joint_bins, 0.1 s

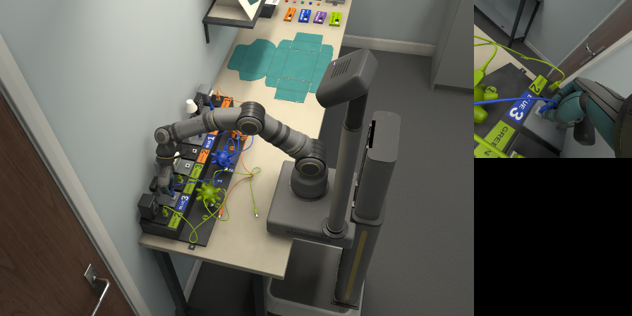R joints -8 42 1 73 37 66 -92, 529 172 127, -8 -4 -100, 7 100 -5, 2, tips 11 29 105, 14 49 106, 6 37 55. Torso joints 574. Base. Camera -63 1037 1491, 23 -60 -77, -96 -28 -7

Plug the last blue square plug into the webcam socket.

128 128 128 128 128 128 128 0 129 129 128 128 128 128 128 129 127 128 128 128 128
